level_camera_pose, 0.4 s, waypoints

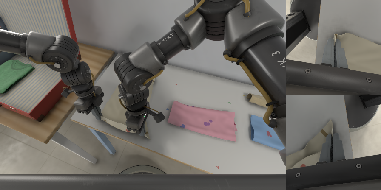R -2 531 193, 12 96 -26, -34 -20 -92, 2. L -187 531 262, 15 95 -27, 34 21 92, 2. Base. Head 0 55. Camera 565, 0 82 57, 100 0 0
R499633298512596474466480408002 L453633315515595473534521592002 B500500500 E500500

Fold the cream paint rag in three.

R499633298512596474466480408003 L453633316515595473534521592003
